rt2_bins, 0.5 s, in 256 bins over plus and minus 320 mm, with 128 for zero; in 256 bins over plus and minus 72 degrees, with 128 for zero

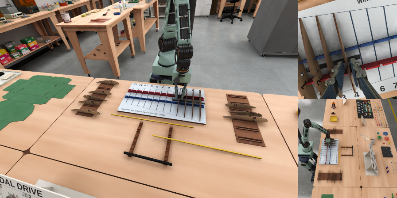R 360 128 39, -1 -1 -100, 0 -100 1, 19. Base. Camera 1010 140 611, -70 -23 -68, -25 97 -7

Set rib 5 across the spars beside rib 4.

0 128 127 140 128 128 128 220 128 128 128
